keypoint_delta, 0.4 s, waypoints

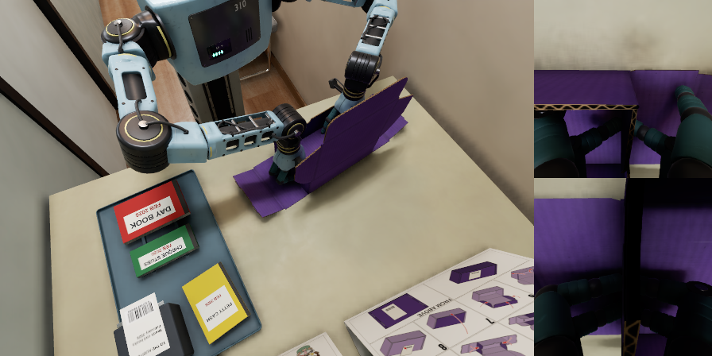R 47 712 391, 7 99 -9, 83 0 56, 0, tips 19 -5 105, 19 7 105, -19 6 109, -19 -6 109. L 224 689 562, 2 100 0, 83 -1 56, 112, tips 19 67 132, 19 -66 132, -19 -7 121, -19 8 122. Base. Camera 706, -3 88 47, 100 3 0

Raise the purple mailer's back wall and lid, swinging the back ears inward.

R499507501497500494505500499t500510491i500484486m500479479r500521478 L501503500496501497503500502t500494500i500500499m500482503r500518502 B500501500
